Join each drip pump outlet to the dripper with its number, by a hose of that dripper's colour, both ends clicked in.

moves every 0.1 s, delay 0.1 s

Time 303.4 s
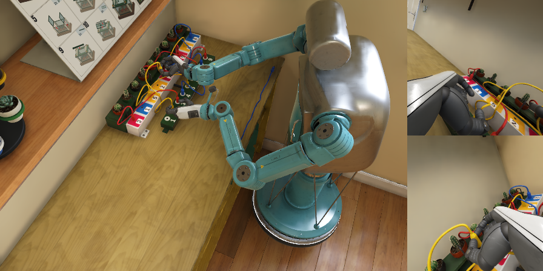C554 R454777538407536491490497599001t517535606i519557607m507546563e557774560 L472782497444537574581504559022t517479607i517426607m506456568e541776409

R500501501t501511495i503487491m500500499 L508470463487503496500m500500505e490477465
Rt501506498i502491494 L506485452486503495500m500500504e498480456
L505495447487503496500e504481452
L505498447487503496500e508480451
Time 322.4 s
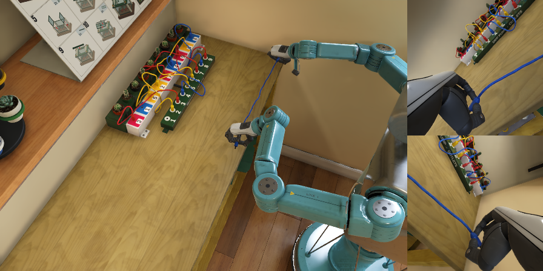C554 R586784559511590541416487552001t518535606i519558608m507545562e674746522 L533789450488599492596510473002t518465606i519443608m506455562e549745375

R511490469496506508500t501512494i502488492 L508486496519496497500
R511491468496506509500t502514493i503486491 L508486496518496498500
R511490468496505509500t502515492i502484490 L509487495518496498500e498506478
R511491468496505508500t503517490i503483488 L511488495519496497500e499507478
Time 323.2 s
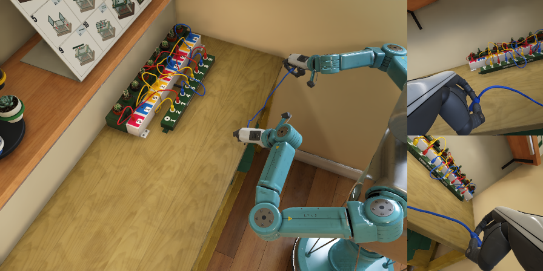C554 R594775531493595532431472567000t518536605i519557608m507545562e684747522 L540776448493589545599512491002t518465606i519443608m506455562e547752356

R505495484t502514492i503485490 L506493497511498498500
R501499494499501501500t501510495i502489493m500500499 L502498499504499499500
Rt501507497i502492495
hold
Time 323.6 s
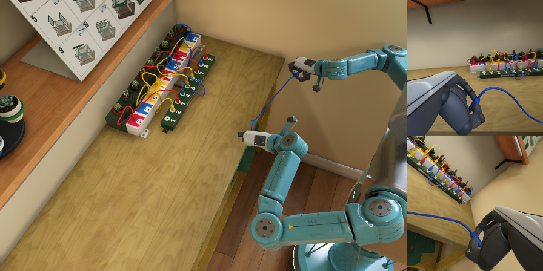C554 R596773524488595530436469570001t518536605i518558608m507545562e684748522 L543773447494580560599510496002t518465606i519443608m506455562e548756351

Rm500500501
hold
hold
hold
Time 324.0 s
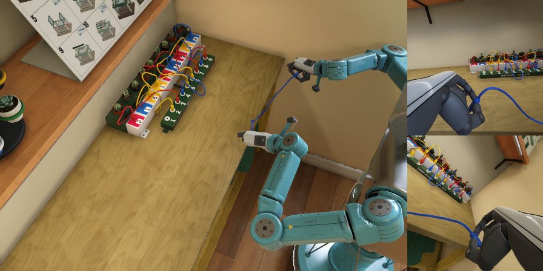C554 R596773524488595530436470570001t518535606i519558608m507545562e684748522 L543773447494580560599510496002t518465606i519443608m506455562e548756351

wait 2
B501500500
B507502502
B517505506
B528508510
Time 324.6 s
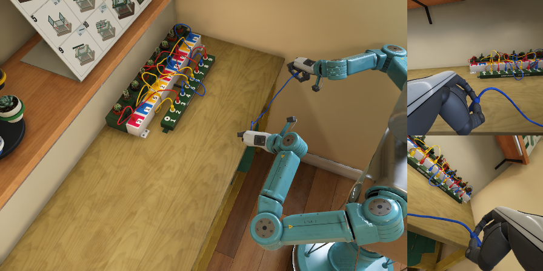C554 R595772524487595530435470570001t518535606i519558608m507545562e683748522 L543772447494580560599511497002t518465606i519443608m506455562e547756351

B538512514
B547515517
Lt500493498i501509494m500500501 B553516519
B557518520
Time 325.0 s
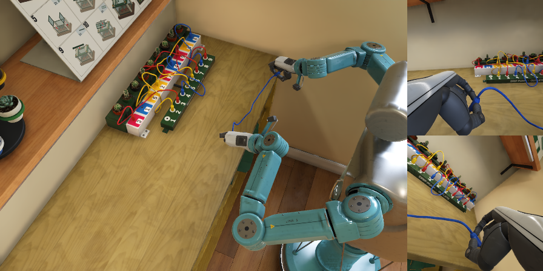C554 R573773525486595529433470567001t518535606i519558608m507545562e661748527 L524773447491580559599510501002t518465606i519443608m506455562e532756350

B560519521
B560519521
B558518521
B553517519
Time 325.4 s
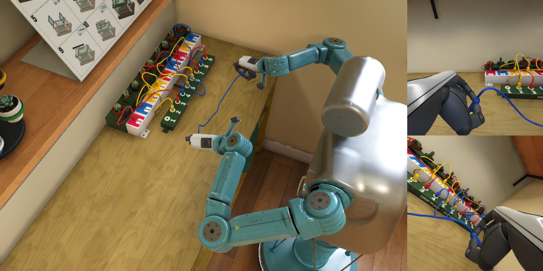C554 R537773526485595528428470563001t518535606i519558608m507545562e625748534 L493773444488580559599510507002t517466606i518443607m506455562e508756349

B547515517
B540512514
B531509511
B520506508
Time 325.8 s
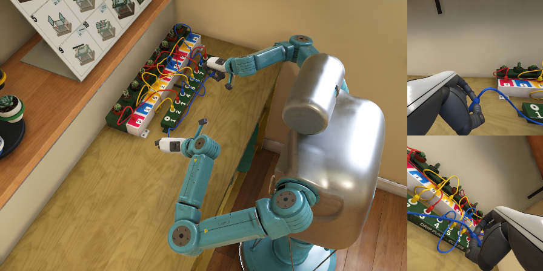C554 R507773525483595527425470559001t518535606i519558608m507545562e595748537 L468773441484580558599510512002t517466606i518443608m506455562e488756346

B509503504
hold
hold
hold
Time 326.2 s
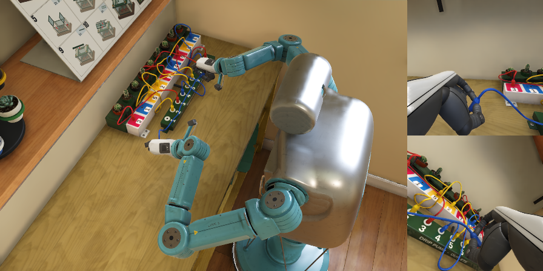C554 R500773524483595527424470558001t518535606i519558608m507545562e587748538 L462773439484580558598510514002t517466606i518443608m506455562e483756345

hold
hold
hold
R499500501496505505500 L497505517506499501500
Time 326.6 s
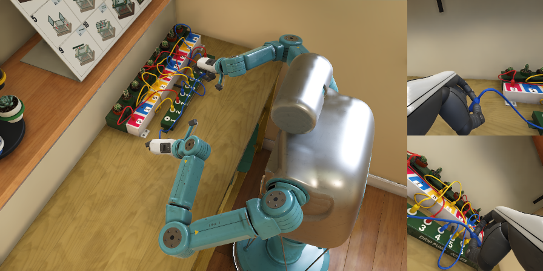C554 R500773524483595527424470558001t518535606i519558608m507545562e588748538 L462773439483580558598510514002t517466606i518443608m506455562e483756345

R497499502493509511500 L494510534513498502500
R496500504491511513500 L494513544517497502500t501492497i502510493
R496499504491512513500 L493514547518496502500t502490496i503512492e510521531
R497499503491512513500 L493514548519496502500t502487494i503513490e512520533
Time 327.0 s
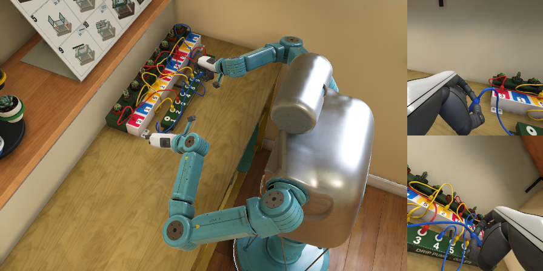C554 R499773525472594520437466570001t518535606i519558608m507545562e589750537 L460777454480568571598509519002t517466606i518443607m506455562e485762353

R497499503491511513500 L493514549519497503500t502485493i504515489e515520535
R496499503491511513500 L493514548519497503500t502484492i504516488e517519537
R496499502492511513500 L493513546518497503500t502482490i504518486e519516538
R497500502492511512500 L494512540516497502500e519513535
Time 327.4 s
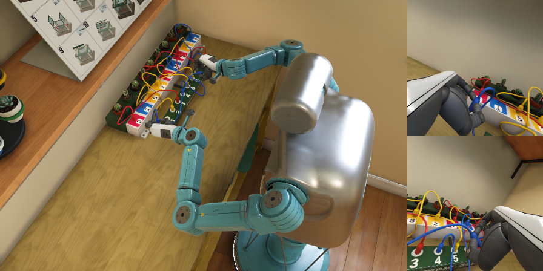C554 R496772526456589514458466584001t518535606i519558608m507545562e589753536 L456782476474545585596506526001t518465606i519443607m506455562e491770368

R497500502491511513500 L495509532513498501500e516508530
R496500503491511513500 L498505518507499501500t502483491
R496499503491511513500 L499502506
R496499502491512512500 Lt502485492i504517487
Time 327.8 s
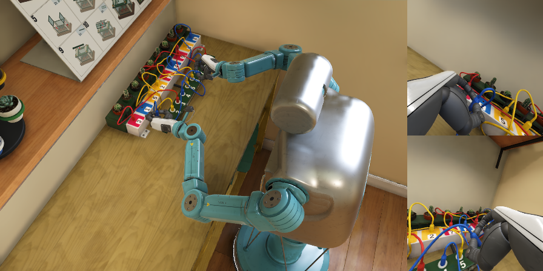C554 R494771527442581512479471593001t518535606i519558608m507545562e589757535 L455784487472532590596503529001t517465606i519443607m506455562e498774379

R496500503492512512500 L500500500t501489495i502513490m500500499
R496500503492511513500 Lt501493498i502510493
R497499502491511513500 Lt501494498i502509494
R496499502491511513500e494509494
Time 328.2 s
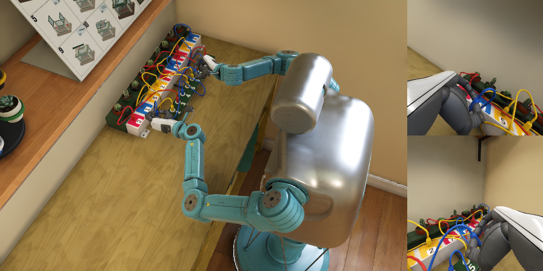C554 R492771528430570513500481598001t518535606i519558608m507545562e587762532 L455784487472532590596503529002t517465606i520443607m506455562e498774380

R496500503492512513500e493509493 Lm500500501
R496500503492512512500
R496499502492510512500
R497500501495506507500
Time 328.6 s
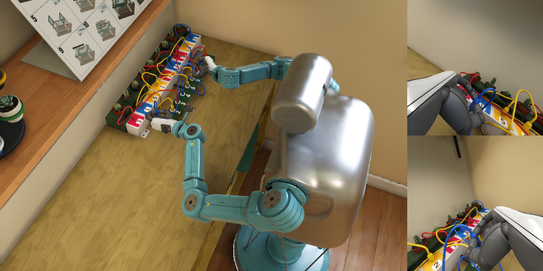C554 R490770529420557518519496598001t518535606i519558608m507545562e584766529 L455784487471532590596503529002t517466606i520443607m506455562e498774380

R499500500
hold
R500500500500500500500
R500500500 L502500501
L512502505500500498500
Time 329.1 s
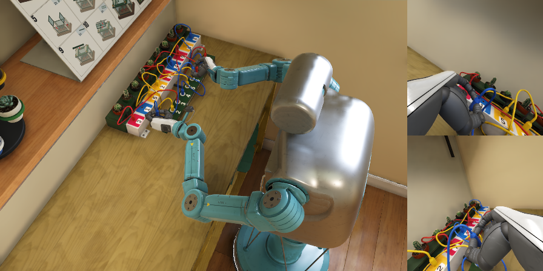C554 R490770530418555519523500597001t518535606i519558608m507545562e583768527 L455784487472532590596503529002t517466606i520443607m506455563e498774380

L522505509500500497500
L522512509500500496500
L515519506500500496500
L508519503500500497500e507505503
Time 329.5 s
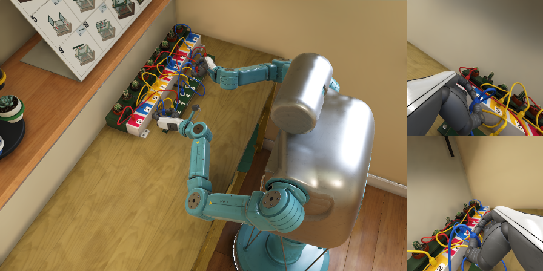C554 R490770530418555519523500597001t518535606i519558608m507545562e583768527 L462787490473533590596500529002t517466607i520443607m506455563e502776382

L502515502500500498500e503502502
L499508504e502499505
L498503507e501497508
L497500509e500494510
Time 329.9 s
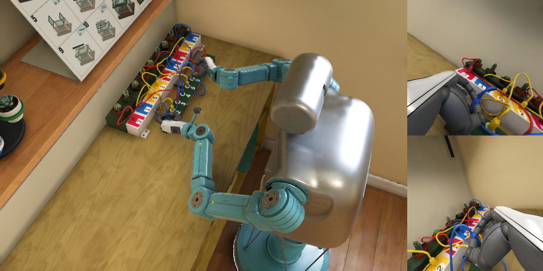C554 R490770530419555519523500597001t518535606i519558608m507545562e583768527 L464793491474534590596496529002t517466607i520443607m506455563e504777384

L497500510e499493510
L497499510e500493511
L497500507e501496508
L500500497e498501497
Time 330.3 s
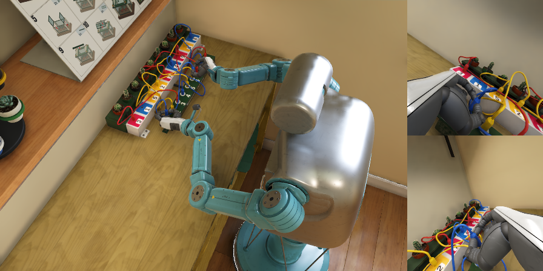C554 R490770530419555519523500597001t518535606i519558608m507545562e583768527 L463793495474534590596496529002t518466607i520443607m506455563e504775388

L504500487e496505487
L504500488
hold
hold
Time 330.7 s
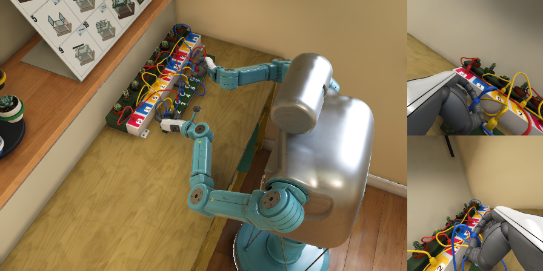C554 R490770530418555519523500597001t518535606i519558608m507545562e583768527 L463793492474534590596496529002t518466607i520443607m506455563e503776385

Rt502507497i501491494
hold
L500502500
L500503500
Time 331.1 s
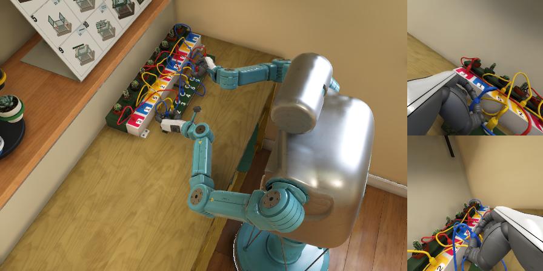C554 R490770530419555519523500597001t519535606i518557607m507545562e583768527 L463793492474534590596496529002t518466607i520443607m506455563e503776385

L500505499
L500506499
Lt502492497
Lt501490495i500510493
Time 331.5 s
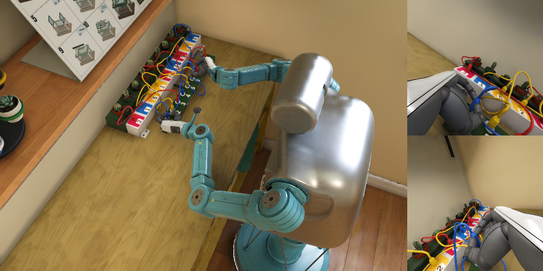C554 R490770530418555519523500597002t520535606i519557607m507545562e583768527 L463795492474534590596496529002t518466607i520443607m506455563e503776385

Lt502488494i501512492
Lt501486493i502514491
Lt502484492i504515490
L502503501t502482490i504518487
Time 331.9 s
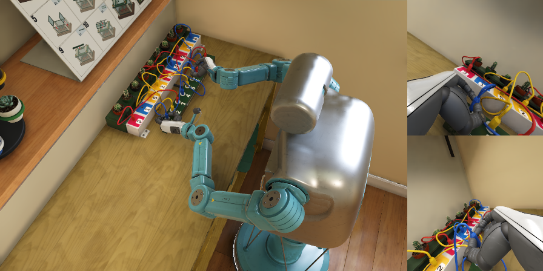C554 R490770530419555519523500597002t520535606i519557607m507545562e583768527 L463795492474534590596496529002t519466606i519443607m506455563e503776385

L502506502
L504509502t501483491
L504511502500500499500
L503510502
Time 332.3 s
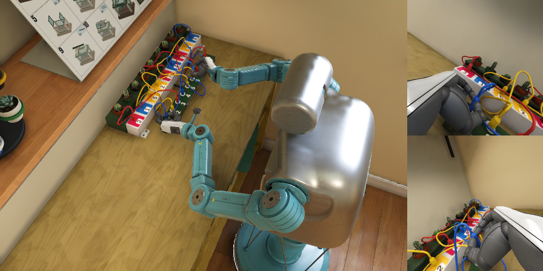C554 R490770530418555519523500597002t520535606i519557607m507545562e583768527 L463796492473534590596497529001t519464605i519442607m506455563e504777385

L503511501
L504512500
L504513500t501483490i503517489e500501501
Rt499508497 L503512501e499499501
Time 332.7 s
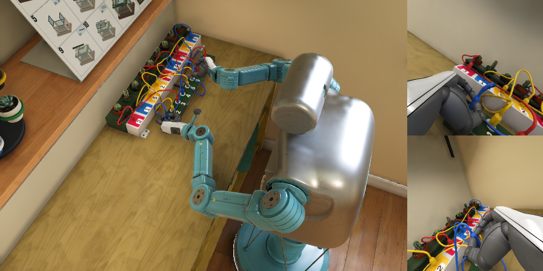C554 R490770530418555519523500597002t520535606i519557607m507545562e583768527 L463797493473533590596497529001t519464605i519442607m506455563e505777386

L503512500e501500501
L503513500e503502501
L503511500
L502509500
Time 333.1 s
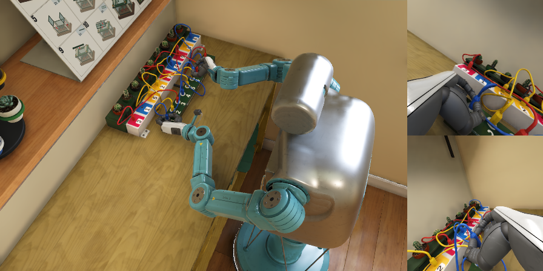C554 R490769530418555519523500597002t519535606i519557607m507545562e583768527 L463798493473533590596497529000t520464605i519442607m506455563e504776386

hold
hold
L502505500t500487493i502514492
L502501500t500495498i501505498
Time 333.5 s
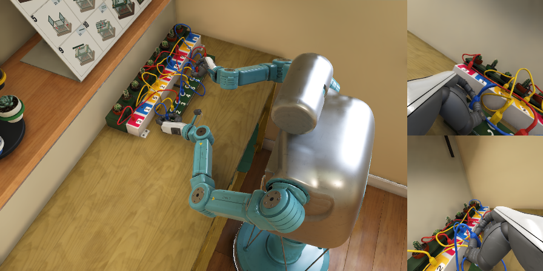C554 R490770530418555519523500597002t519535606i519557607m507545562e583768527 L464798493473534590596497529000t519464605i519442607m506455563e504776386

L502501500t500501500i499500500e503505499
R498500499500500501500 L502500499i500499500e504505498
R485503493500499502500 L503494495t501502500i500499500e503506493
R470505486501497503500 L504486490t500503501i500498500e498504488
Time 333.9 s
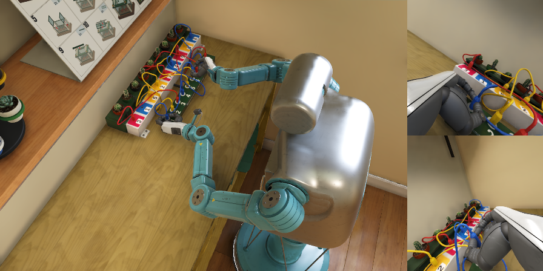C554 R489770529418554519523500597002t519535606i519557607m507545562e583768527 L464797492474534590596496529003t519465605i519440608m506455563e504777385

R460507481502496504500 L505474485t499506500i499495499m500501502e492500485
R456507479502496504500 L504464484500500500500t498510501i498489499m500501505e488495485
R454508478502496505500t500510495i502490494 L503457483495501500500t497512500i498486500m500500506e483488487
R454508478502496505500t500512494i502488493 L501456479490502501500t498511501i498489500m500500506e479482487
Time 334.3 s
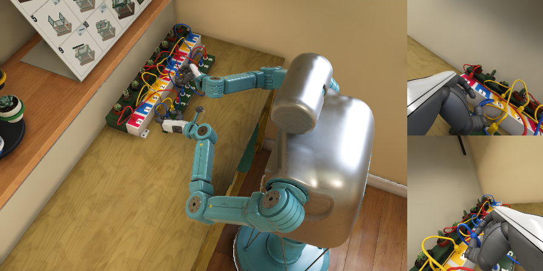C554 R471772521414549516517499598002t519535606i519557607m507545562e571771520 L466785486474535590596496529014t518473606i518432607m506456566e501777379

R454508478502496505500t501514492i503486491 L497465469488503501500t498507500m500500506e478482478
R455508478502496505500t501516492i501485490 L493478458488503500500m500501505e479485467
R456508478502496504500t503517491i498484489 L490490452488503500500e482488459
R458507480501496504500t504518490i502482487 L489497450487503501500t500501500e486488456
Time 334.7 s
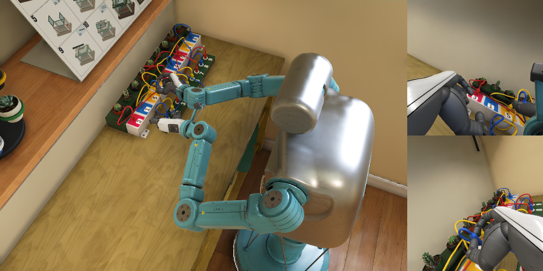C554 R451776512410542512512496599000t517536605i521557607m507545562e557772510 L464772470477550584597502526027t516482606i516424607m506456573e492770370

R464506483501496504500 L489500450487503501500m500500501e489487454
R472505486501497503500t503519489i503481488 L489500450488503500500e492485454
R484503492501498502500t502518490i503483489 L489500450488503500500e495484454
Rt502514493i503486492m500500499 L489500450487503501500e498482454
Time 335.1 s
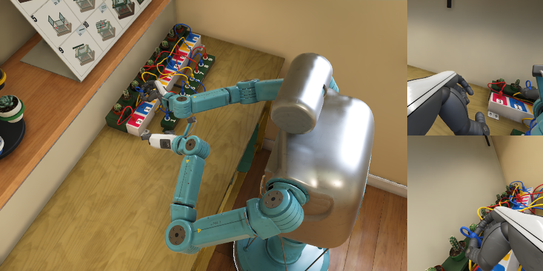C554 R436778505408538509507495600000t518536605i518557608m507545562e547769500 L459772448480564574598508520027t516482606i516424607m506456574e487765351

Rt501510495i502490494 L489500450487503501500e501480455
Rt501509496i501490495 L489499450487503500500e504479456
L489500450487503500500e508478457
Rm500500501 L490500451488503500500e511477458
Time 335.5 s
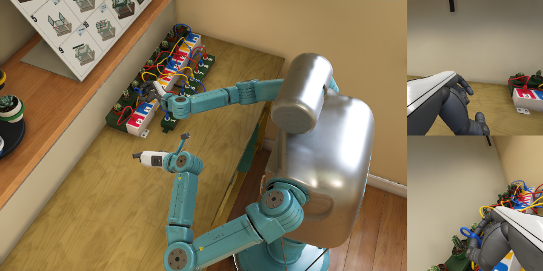C554 R436778505408537508507495600001t517535606i518557608m507545562e546769499 L454773426482577561598512514027t516482606i516424607m506456574e487756331

L490499451488503500500
L489500451488503500500
L490500454488503501500
L492499461490502501500
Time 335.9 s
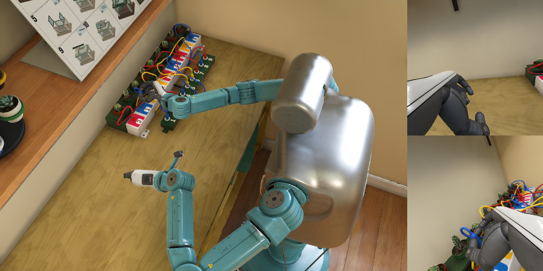C554 R436778505408537508507495600001t517535606i518557608m507545562e546769499 L450773404484587547599515507027t516482606i516424607m506456574e493747313

L495499477494501500500
hold
hold
hold
